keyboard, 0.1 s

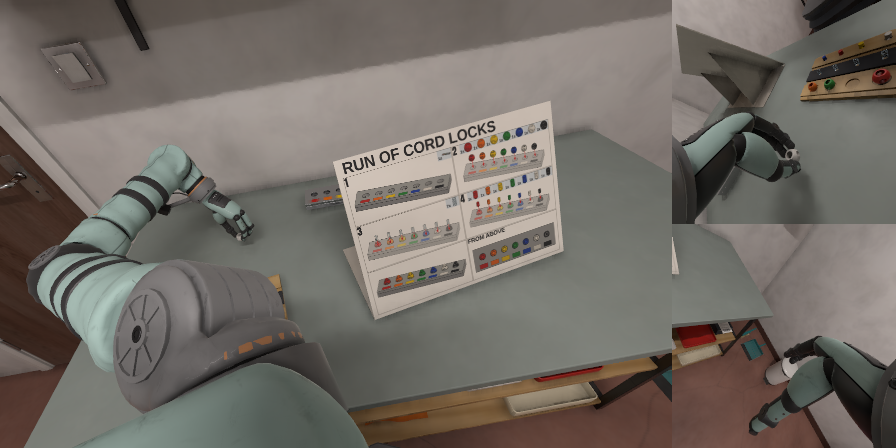R 407 236 -82, 0 100 0, 88 0 47, 81, tips 13 -10 103, 18 89 104, 3 90 105. L -294 462 489, -1 100 -1, -97 -1 26, 13, tips 12 -27 105, 20 -53 105, 5 -52 105. Base. Head 62 39. Camera 514, -9 68 73, 99 13 0

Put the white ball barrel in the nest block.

L> d19 r3 w10 q2 x2
